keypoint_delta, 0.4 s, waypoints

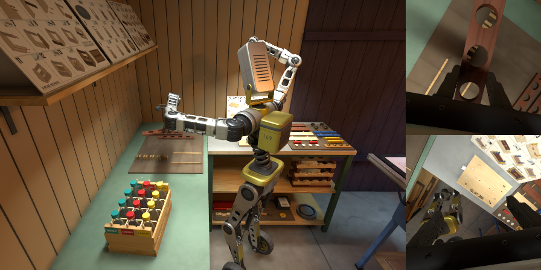R 323 321 1550, 0 100 0, 65 0 76, 110. L -238 605 1281, -28 96 -10, -34 0 94, 45. Base. Camera 826, 0 45 89, 100 0 0

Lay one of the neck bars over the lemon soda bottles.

L416511375500499456530499496 B500500500
